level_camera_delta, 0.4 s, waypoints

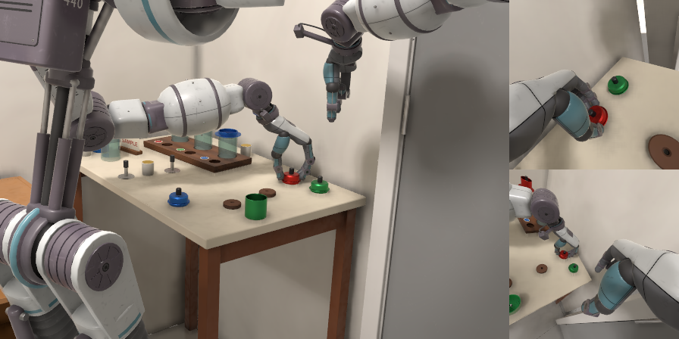R 201 316 1499, -1 100 0, 25 1 97, 50, tips 21 10 153, 21 106 155, 9 54 93. L 127 553 1735, 0 100 0, -95 0 -32, 40, tips 21 -26 153, 34 -86 155, 9 -87 155. Base. Camera 581, 1 30 95, 100 -4 0

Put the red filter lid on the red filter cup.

R499499499500500500501t500500500i500500500m500500500 L480440520501499500486t501488498i499506499m500507498 B500500500
